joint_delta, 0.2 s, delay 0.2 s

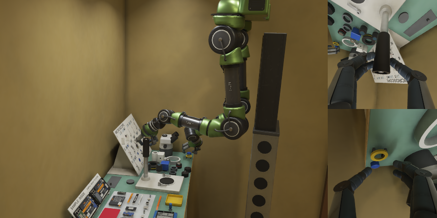R joints -7 -14 76 -44 -87 7, 352 -341 831, 45 -51 -74, 84 52 15, 47, tips 0 -33 146, 12 32 147, -12 31 146. L joints -12 -16 111 -15 -44 -111, 488 98 1014, 36 -49 -79, 79 61 -1, 27, tips 0 22 145, 12 -23 146, -12 -21 146. Torso joints 832. Base. Camera -105 1579 1591, 31 -92 -23, -95 -32 3

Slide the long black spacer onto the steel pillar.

R500500500500500500501t500499500i500500500m500500500 L500517351447627565485t500480493i500518493m500516494 B500500500
